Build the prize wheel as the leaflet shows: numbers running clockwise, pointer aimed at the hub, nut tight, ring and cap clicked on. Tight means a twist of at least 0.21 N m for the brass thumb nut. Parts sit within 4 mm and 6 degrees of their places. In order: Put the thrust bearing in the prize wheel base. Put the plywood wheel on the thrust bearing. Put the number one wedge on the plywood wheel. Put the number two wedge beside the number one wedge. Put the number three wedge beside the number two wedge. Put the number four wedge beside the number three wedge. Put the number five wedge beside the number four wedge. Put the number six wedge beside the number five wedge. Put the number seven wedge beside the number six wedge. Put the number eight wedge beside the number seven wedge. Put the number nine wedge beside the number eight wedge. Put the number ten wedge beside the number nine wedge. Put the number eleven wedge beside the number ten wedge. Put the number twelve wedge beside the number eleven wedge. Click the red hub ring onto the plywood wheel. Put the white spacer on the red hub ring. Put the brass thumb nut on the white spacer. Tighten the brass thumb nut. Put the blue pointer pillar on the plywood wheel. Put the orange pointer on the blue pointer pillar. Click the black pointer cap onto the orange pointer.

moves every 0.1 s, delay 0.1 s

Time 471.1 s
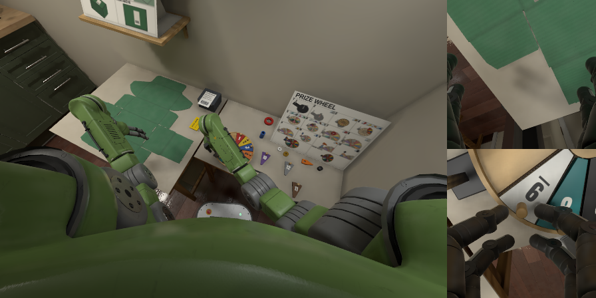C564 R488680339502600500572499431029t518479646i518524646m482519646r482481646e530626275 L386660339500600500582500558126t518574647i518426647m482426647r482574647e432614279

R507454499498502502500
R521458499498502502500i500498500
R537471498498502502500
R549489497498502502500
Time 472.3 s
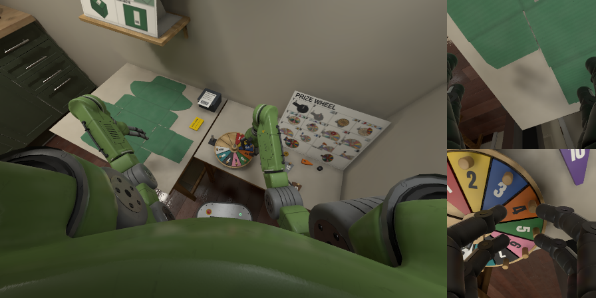C564 R539674336491599493565501424029t518478646i518523646m482522646r482478646e548626265 L386660339500600500582500558126t518574647i518426647m482426647r482574647e431614279

R551517497499502501500
R542517498499502501500
R529517498
R516511498
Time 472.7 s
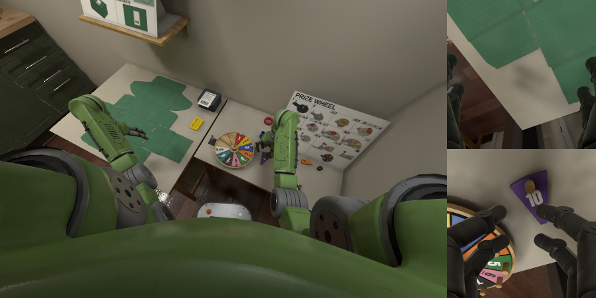C564 R556681335489599492564501423029t518478646i518523646m482522646r482478646e552627264 L385660339500600500582500558126t518574647i518426647m482426647r482574647e431614279

R506504499500500499500
R501500499
hold
hold
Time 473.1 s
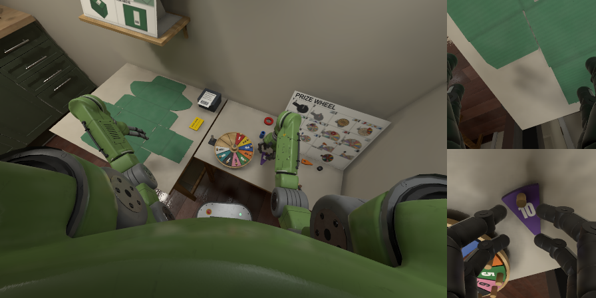C564 R558683335490599492564500423029t518478646i518523646m482522646r482478646e552628265 L386660339500600500582500558126t518574647i518426647m482426647r482574647e431614279

hold
R500508498t500503500i500497500m500497500r500503500
R500515498t500504500i500496500m500496500r500504500
R500517498500500501500t500504500i500496500m500496500r500504500
R500513499t500504500i500496500m500496500r500504500
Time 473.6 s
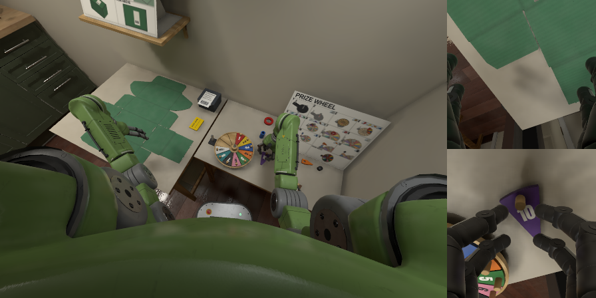C564 R557686335490599491564500423024t518480646i518521646m482520646r482480646e552629264 L385660339500600500582500558126t518574647i518426647m482426647r482574647e431614279

R501508499t500504500i500496500m500496500r500504500
Rt500504500i500496500m500496500r500504500
Rt500504500i500496500m500496500r500504500
R500499499t500504500i500495500m500496500r500504500
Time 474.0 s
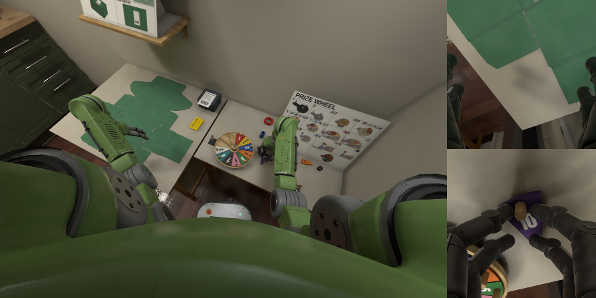C564 R557690335489599491564500423015t518485646i518516646m482515646r482485646e552630264 L385660339500600500582500558126t518574647i518426647m482426647r482574647e431614279

Rt500504500i500495500m500496500r500504500
Rt500501500i500499500m500499500r500501500
Rt500504498i500493497m500494498r500506498
Rt500508496i500487494m500489495r500511495
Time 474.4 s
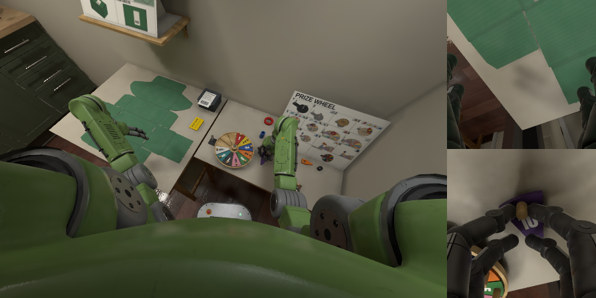C564 R557690335489599491564500423010t518488647i518514647m482511646r482489646e552630264 L386660339500600500582500558126t518574647i518426647m482426647r482574647e431614279

Rt500511495i500484492m500486493r500514493
Ri500485493m500490495r500510495
R500497499t500511495i500484493m500490495r500510495
R497487500500496500500m500490496
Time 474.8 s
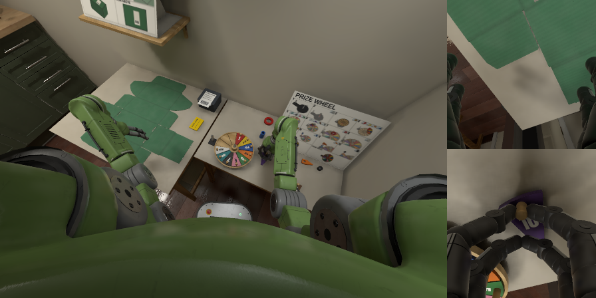C564 R557690335489599491564500423007t518489646i518512646m482506644r482494644e552630264 L385660339500600500582500558126t518574647i518426647m482426647r482574647e431614279

R491475502500491499500
R477468506501482499500
R464468509501475500500
R454472511501471500500
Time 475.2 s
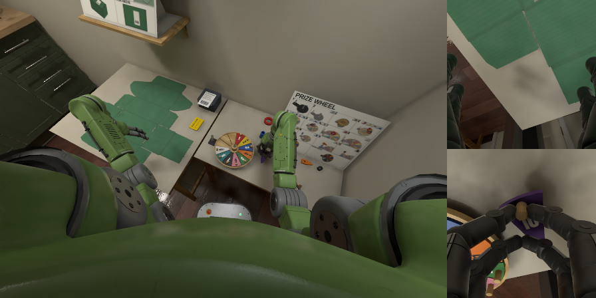C564 R551680337492599491576500435007t518489646i518512646m482506644r482494644e550625267 L385660339500600500582500558126t518574647i518426647m482426647r482574647e431614279

R450475513501470500500
R450477513501470500500
R450477513501471501500
R450478512501471501500
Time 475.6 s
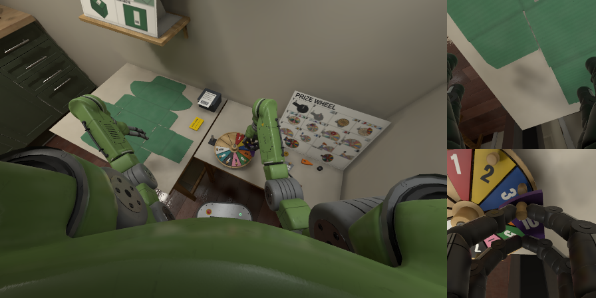C564 R531670342497599489596500473007t518489646i518512646m482506644r482494644e544619274 L386660339500600500582500558126t518574647i518426647m482426647r482574647e431614279

R450478512501470502500
R450478512502470502500
R449480512502471502500
R451493512501471501500
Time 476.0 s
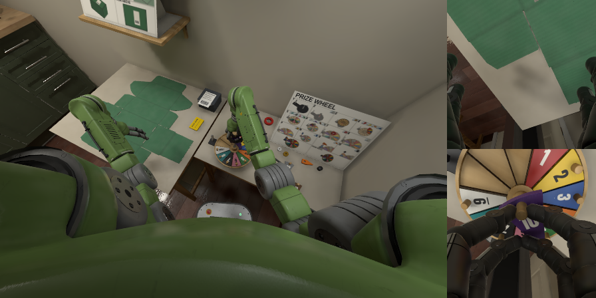C564 R509661348500600490599501516007t518489646i518512646m482506644r482494644e534611283 L386660339500600500582500558126t518574647i518426647m482426647r482574647e431614279

R455508511501470502500
R471528507501471502500
R488543503502473502500
R499543499502479502500
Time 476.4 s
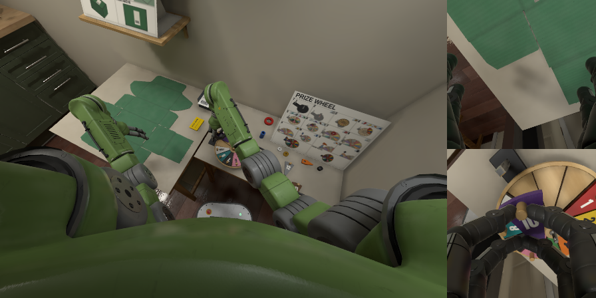C564 R494664352503600491586502551007t518489646i518512646m482506644r482494644e528609289 L386660339500600500582500558126t518574647i518426647m482426647r482574647e432614278

R502533499502485503500
R502518499501493502500
hold
hold
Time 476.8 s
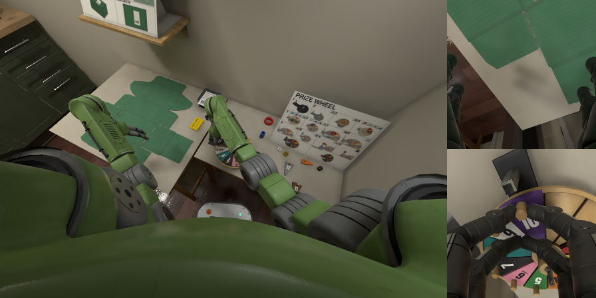C564 R493679352503600493572503569007t518489646i518512646m482506644r482494644e527614288 L386660339500600500582500558126t518574647i518426647m482426647r482574647e431614279

hold
R502502498501502501500
R503504498501503501500
R504505498
